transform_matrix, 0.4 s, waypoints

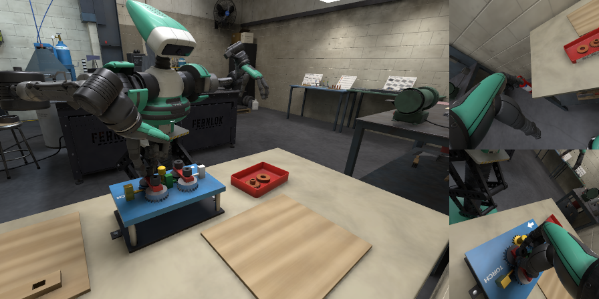R 411 -398 138, 0 -1 -100, -11 99 -1, 8, tips 15 30 124, 16 63 126, 7 45 63, -10 42 56, -22 42 51. L 379 228 252, 1 0 -100, -100 0 -1, 96, tips 15 12 123, 21 -106 124, 4 -106 125, -13 -107 122, -28 -104 102. Base. Camera 821 -708 383, -49 79 -36, 84 54 3
right matrix: -0.993 -0.115 0.001 0.411 -0.115 0.993 -0.006 -0.398 0.000 -0.006 -1.000 0.138; gripper: 0.008; thumb: 0.015 0.030 0.124; index: 0.016 0.063 0.126; middle: 0.007 0.045 0.063; ring: -0.010 0.042 0.056; little: -0.022 0.042 0.051
left matrix: -0.001 -1.000 0.006 0.379 -1.000 0.001 -0.001 0.228 0.001 -0.006 -1.000 0.252; gripper: 0.096; thumb: 0.015 0.012 0.123; index: 0.021 -0.106 0.124; middle: 0.004 -0.106 0.125; ring: -0.013 -0.107 0.122; little: -0.028 -0.104 0.102
base: 0.000 0.000 0.000

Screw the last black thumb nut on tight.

right matrix: -0.721 0.693 0.000 0.410 0.693 0.721 -0.003 -0.399 -0.002 -0.002 -1.000 0.137; gripper: 0.000; thumb: 0.018 0.049 0.118; index: 0.019 0.041 0.118; ring: -0.011 0.042 0.057; little: -0.021 0.041 0.052
left matrix: -0.001 -1.000 0.006 0.379 -1.000 0.001 0.000 0.228 0.000 -0.006 -1.000 0.252
